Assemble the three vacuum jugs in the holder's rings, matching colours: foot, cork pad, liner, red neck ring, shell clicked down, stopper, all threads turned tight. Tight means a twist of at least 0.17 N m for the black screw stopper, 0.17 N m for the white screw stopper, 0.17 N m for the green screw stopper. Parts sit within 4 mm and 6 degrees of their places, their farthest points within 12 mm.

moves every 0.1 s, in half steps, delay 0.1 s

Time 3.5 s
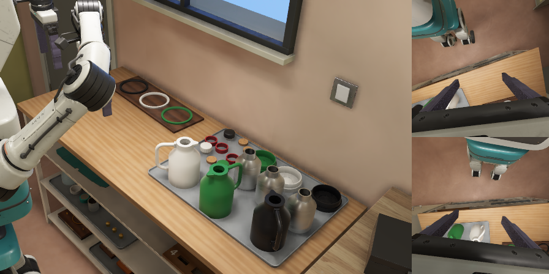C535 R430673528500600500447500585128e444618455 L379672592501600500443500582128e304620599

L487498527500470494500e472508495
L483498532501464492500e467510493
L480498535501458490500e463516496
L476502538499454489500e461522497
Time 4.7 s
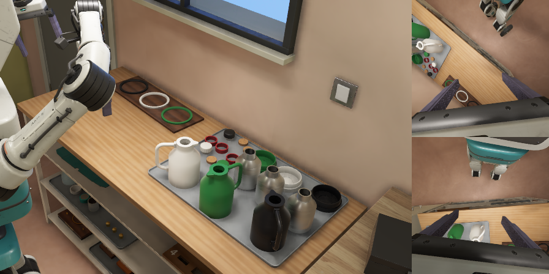C535 R430673528500600500447499585128e444618455 L366677616525597502404525490128e281639600

L502534526479442487500e489560515
L512536521477442488500e494558517
L520536515476444490500e502556520
L528536510476446490500e511556523
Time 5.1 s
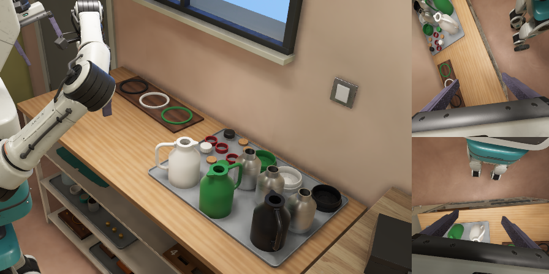C535 R430673528500600500447499585128e444618455 L366683621534594499418529451128e278652603

L539534505475450492500e517554525
L546532501475452492500e526546528
L554528495477454494500e532542530
L560520491479456495500
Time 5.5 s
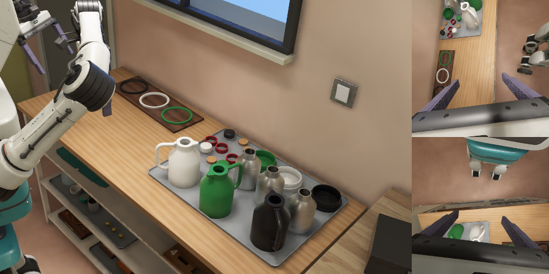C535 R430673528500600500447500585128e444618455 L373691623541591496446521418128e282664608

L561516487480458497500
Re501500498 L562510485482460498500e548518527
L565506484485462499500e549504525
Re500494500 L567498483488460498500e551494524
